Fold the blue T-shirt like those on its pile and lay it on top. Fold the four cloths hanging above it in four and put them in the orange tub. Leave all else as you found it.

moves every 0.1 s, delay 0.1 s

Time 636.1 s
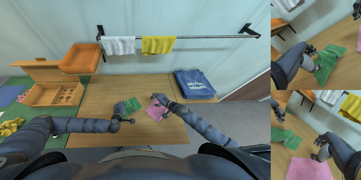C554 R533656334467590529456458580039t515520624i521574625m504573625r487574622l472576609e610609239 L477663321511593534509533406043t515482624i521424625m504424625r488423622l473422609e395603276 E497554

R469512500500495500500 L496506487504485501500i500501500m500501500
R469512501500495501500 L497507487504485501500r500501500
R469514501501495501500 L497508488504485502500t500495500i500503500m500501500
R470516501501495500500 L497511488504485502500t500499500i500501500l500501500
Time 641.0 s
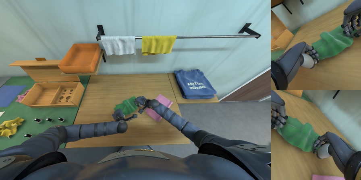C554 R503682340482598504441486579001t517543621i521559624m504560624r488559622l472561610e581623263 L470682316504598518549514414000t516456621i521442624m504442624r488442622l472441609e405615268 E497554

R500500500t500505498i500495499m500498500r500498500l500498500 Lt500495498l501502500
Ri500494499m500497500r500497500l500498500 Li500505499m500502500
Lr500501500
Rt500506498l500499500 Li500506498l500501500
Ri500494498m500497499r500499500l500498500 Lt501494498r500501500
Rt500507498r500499500
Lm500502499l500501500
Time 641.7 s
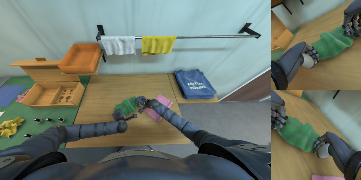C554 R503682340482598504441486579000t517543622i521558625m504559625r487555622l472557609e581623263 L470682317504598518549514414000t516456621i521442624m504444624r488445622l473444609e405615268 E497554

Rr500499500 Lr500501500
Rt500508497i499493498r500499500
Rm501497499
Rr500499500l500499500
Rm500496499
hold
R500498501500499500500r500499500 L499498501500500501500
R499492503501498500500 L498492503500500502500
R498485507503497500500 L496485505501501503500e496494507
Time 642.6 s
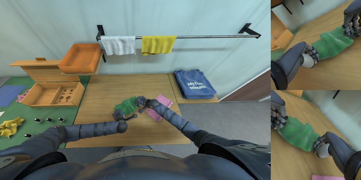C554 R503682340482598504440486579000t516543622i520558625m504557625r487554622l472556609e582622264 L470682317503598518549514414000t516456621i522442624m504444624r488446622l473444609e405615268 E497554

R497479509504497500500i500492497 L493478508501501503500e493491509
R496475512504497500500 L491475510501501503500e491490508
R495474514504498500500 L489475511502500503500e491490507
R493475515503500501500 L488476512503500503500
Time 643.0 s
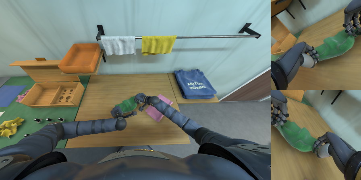C554 R502672345482598509437482575000t516543622i521558625m504557625r487553622l472556609e583621268 L466672320499598519547518413000t516456621i522442624m504444624r488446622l473444609e401611272 E497554

R492477516503500502500t500509497 L488476514503500502500
R491477517503500502500 L488478515503500502500
R490478517502500503500 L488479516503500501500
R488479518502500503500r500499500l501499500 L487480516503500501500t500494498
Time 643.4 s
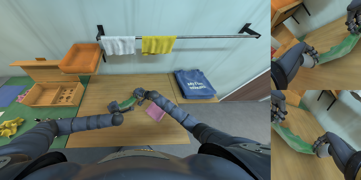C554 R499664351480597513437477574000t516543622i521558625m504558625r487553622l472556609e581620272 L462663326496597523546523414000t516456621i522442624m504444624r488446622l473444609e398607273 E497554

R488480519502500503500 L486480517503500501500e490487507
R488481520503500502500 L486481518503500502500e490486507
R488483520503500502500 L486482519503500502500e491487505
R487483520503500502500 L485483519503500502500e491488504
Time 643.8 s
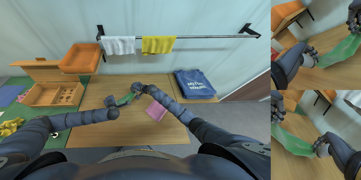C554 R494655359476596516438473574000t516544622i521558625m504558625r487553622l473555609e577618278 L456655334494596528546527415000t516456621i522442624m504444624r488446622l473444609e394602276 E497555

R487484521502500502500 L485484520503500501500i499507498e491489504
R487485520502500502500m501496498 L486486519503500501500e492489503
R488488518502500502500 L487488518502500501500
R490491515502500501500 L489491515502500501500t501493498
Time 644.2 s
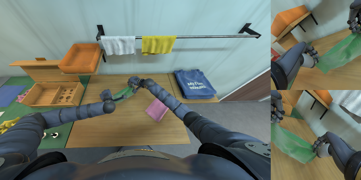C554 R488648369473594519439468573000t516544622i521558625m504558625r487553622l473555609e572615285 L449648342492595532545532417000t516456622i521442625m504444624r488446622l473444609e390597277 E497555

R493494511502500501500 L492494511502500501500
R496496507 L495496506r500501500l500501500
R498498503 L498498503t501493497m500502499
hold
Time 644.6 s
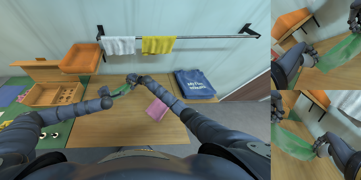C554 R484645374472594521439466572000t516544622i521558625m504558625r487553622l473555609e568613289 L445645347491594534545534417000t516455622i521442625m504444624r488446622l473444609e388595278 E497554

hold
hold
hold
hold
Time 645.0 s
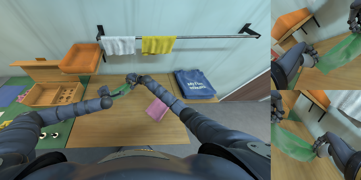C554 R484645374472594521439466572000t516544622i521558625m504558625r487553622l473555609e568613289 L445645348491594534545534417000t516456622i521442625m504444624r488447622l473445609e388595278 E497554

hold
hold
hold
hold
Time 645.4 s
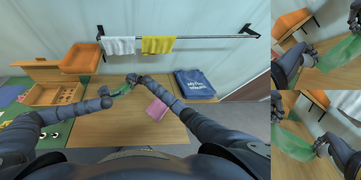C554 R484645374472594521439466572000t516544622i521558625m504558625r487553622l473555609e568613289 L445645348491594534545534417000t516456622i521442625m504444624r488447622l473445609e388595278 E497554

hold
hold
hold
hold
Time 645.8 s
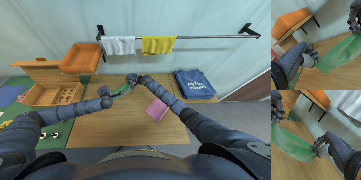C554 R484645374472594521439466572000t516544622i521558625m504558625r487553622l473555609e568613289 L446645348491594534545534417000t516456622i521442625m504444624r488447622l473445609e388595278 E497554

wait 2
R502505498 L501505498
R503511496 L502511495501500501500
R506518494501500501500 L504518492
R508522492502500502500 L506522489502500501500
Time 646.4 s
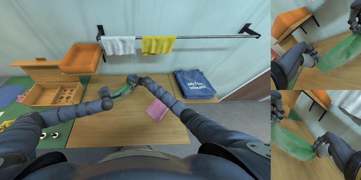C554 R485648373472594521439465572000t516544622i521558625m504558625r487553622l473555609e568614288 L446648346490593535545535418000t516456622i521442625m504444624r488447622l473445609e389596277 E497554

R509523488502500502500 L507523487502500501500e508512496
R510522486502500502500 L508522486502500501500e509511497
R511521485502500501500 L510520484502500501500e510512496
R512519484502500501500 L511520483502500501500
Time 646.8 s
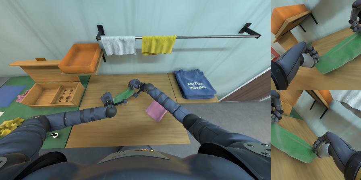C554 R489658368469592524440462571000t516543622i521558625m504558625r487553622l473555609e572617282 L449658341489592537544538419000t516456622i521442625m504444624r488447622l473445609e392601275 E497554

R512518483502500502500 L512518482502500501500
R512517482502500502500 L512517481502500501500
R513517481502500502500 L513516481502500501500
R513516481 L513516481502500501500
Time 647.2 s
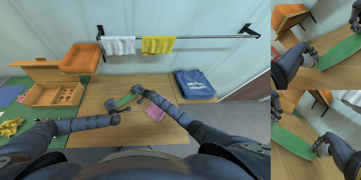C554 R495667359467590527442457569000t516543622i521558625m504558625r487553622l473555609e578620272 L455667332487591541543542420000t516456622i521442625m504444624r488447622l473445609e398608272 E497554

R513516481501500501500 L513516481502500501500e514512496
R513515481502500501500 L513516481502500501500
R514515481502500501500 L513515481502500501500
R513514481501500502500 L513514480501500501500
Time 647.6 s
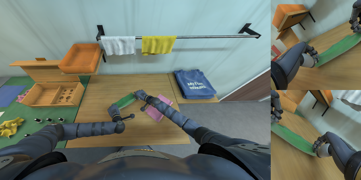C554 R500672352465589529442455568000t516543622i521558625m504558625r487553622l473555609e583621266 L460672325486589543543545421000t516456622i521442625m504444624r488447622l473445609e402612270 E497554

R514514480 L513513480501500501500
R514514481501500501500 L513513480501500501500
R512512482 L513512482501500501500
R511510484501500501500 L510510485e513508496
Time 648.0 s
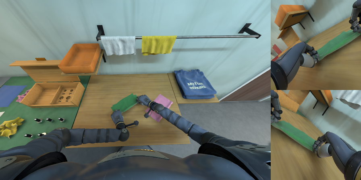C554 R506679343464588530443453568000t516543622i521558625m504558625r487553622l473555609e589621259 L466679316485588545542547422000t516455622i521442625m504444624r488447622l473445609e410619265 E497554

R508507489 L508508488501500500500e510505498
R505505492 L505505492
R503502496 L503502496
R501501499
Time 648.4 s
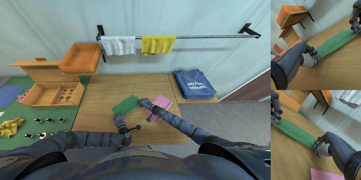C554 R509681339463588531443452567000t516543622i521558625m504558625r487553622l473555609e591620256 L469681312485588546542548423000t516455622i521442625m504444624r488447622l473445609e413620264 E497554

hold
hold
R500499500 Li499508498
Rt500504498i500495498m500498499r500502500l499502500 Lt500498499i500505498m500501500r499498500l500498500
R500499500t499494501i500501500m500503500r500508500l500506500 L500499500t499507502i500499500m500496501r499493500l500493500
